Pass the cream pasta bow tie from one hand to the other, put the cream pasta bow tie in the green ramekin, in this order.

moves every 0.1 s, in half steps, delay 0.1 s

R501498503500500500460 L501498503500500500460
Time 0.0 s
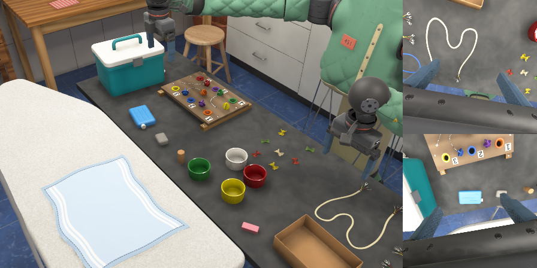C540 R467657537500600500563500422110e492653649 L596678428500600500437500578110e709674410

R508498497501502498460e499496487 L499498508500494500460e492498499
R519498490500508494460e500482485 L493498517500488500460e491482496
R535500477503514488460e499470480 L486500531500478500460e483468495
R552504467503520482467e498462471 L477504547500468500466e479462494
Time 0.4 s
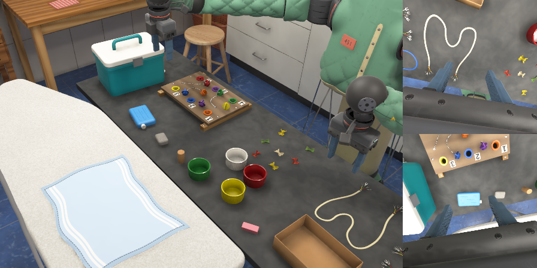C540 R469657535503600501559499420070e492651649 L595678430500600500432500574053e709672409

R562508458504522480500e500460468 L472508556499462502500e474456494
R564512457504524478500e500460468 L470510559500462500500e465454495
R564514457502524477500e502460468 L472510560500462500500e462454498
R562516458502524479500e502468468 L473510558499462502500e461462500
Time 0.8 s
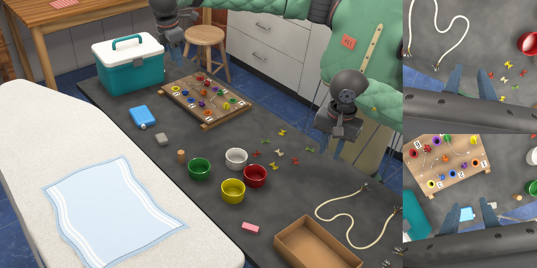C540 R483660525519598503544494411037e492642645 L588681442501600500415501552030e705662408

R561518460504524480500e498496461 L473510558501462503500e452484501
R562518458504524478500e497518458 L471512557502462501500e447502503
R560524457502522477500e496530460 L472516556500462500500
R562526458502522479500e498530463 L471518557500462500500
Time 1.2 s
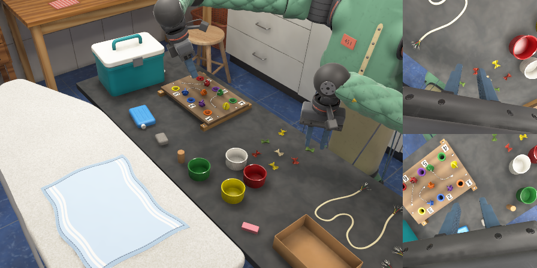C540 R496664516534594501526491404037e492639639 L582684454500600500403500525030e697656408

R564528458504524478500e498530461 L473520558500462500500
R558526461504524478500 L474520556500464500500
R558530461502524479500 L474522554501462503500
R558534461502522479500 L474526554501462503500
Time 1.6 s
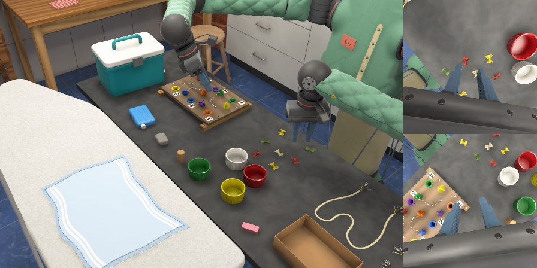C540 R509671506549587496507492401037e492644633 L575689466501600500400501496030e685659409

R558534463504522480500 L475528553500462500500
R556536462504524480500 L477532549500462500500
R555536464502524477500e502558473 L478538545500462500500
R553536463502524477500 L479540541500462500500
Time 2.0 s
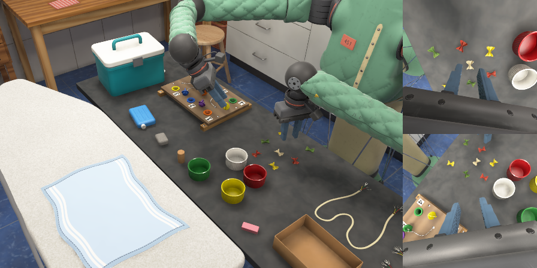C540 R521680498560579489489495401037e492652630 L569696476500600500406500467030e675663411

R543532472503522482500 L486536531499468502500
R529520481501516487500 L493526519499476502500
R516506491501508492500 L499510508500484500500
L500502504e496502500
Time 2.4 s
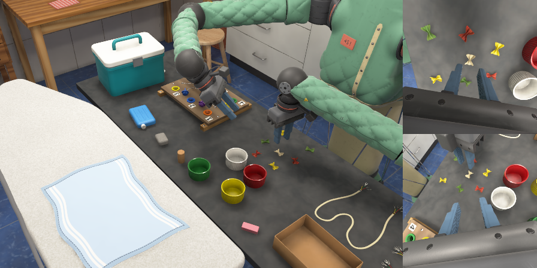C540 R529686492568571482475499403037e492661628 L566704482500600500415500447030e669667413

hold
R502498501 L502496501
hold
hold
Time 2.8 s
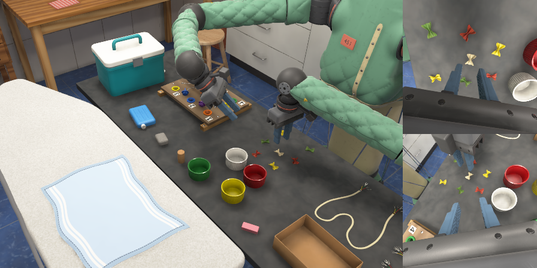C540 R529686492568571482474500403037e492661628 L566704482500600500416500446030e669667413

hold
R503494503 L503496503
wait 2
R502496501500502500500 L502496501
hold
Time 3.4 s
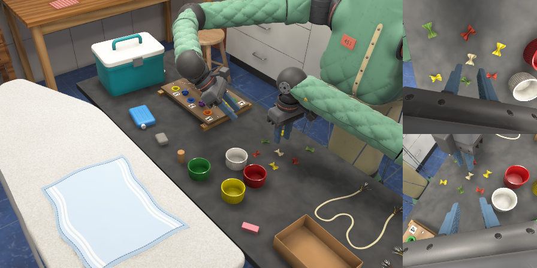C540 R530686492568571482474500403037e492661628 L566704482500600500416500446030e669666413

L502502501
L501520498
L499540497
L501550498
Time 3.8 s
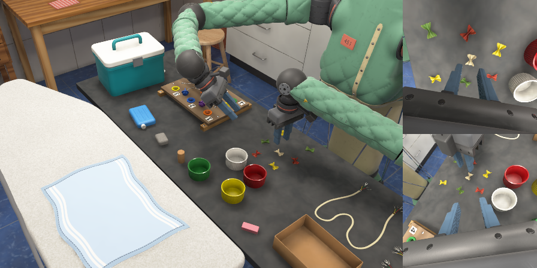C540 R530686492568571481474500404037e492661628 L566706482500600500416500446030e669668413

L502552501499500502500
L502540501
L502522501
hold
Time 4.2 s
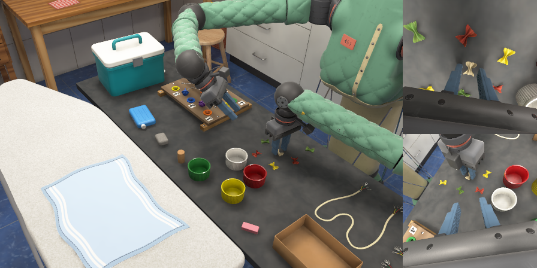C540 R530686492568571482474500404037e492661628 L566717482500600500416500446030e671673413

hold
R502498501 L500496500500500500497
L500498500500500500496
hold
